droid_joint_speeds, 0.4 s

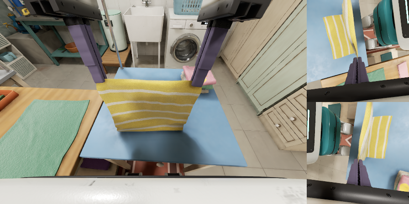R joints 125 33 -97 95 -41 101 -21, 343 -109 1061, -29 11 -95, 95 -3 -30, 2. L joints 121 35 -93 93 -44 107 -28, 357 139 1061, -31 -9 -95, -95 6 30, 2. Torso joints 267. Base. Head 0 52. Camera 145 0 1229, 61 0 -79, 0 -100 0

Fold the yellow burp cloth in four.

[0.00, 0.10, -0.05, 0.30, 0.11, -0.16, 0.12, 1.00, -0.04, 0.14, -0.01, 0.32, 0.09, -0.10, 0.15, 1.00, 0.001, 0.000, 0.000, 0.000, 0.00, 0.00]
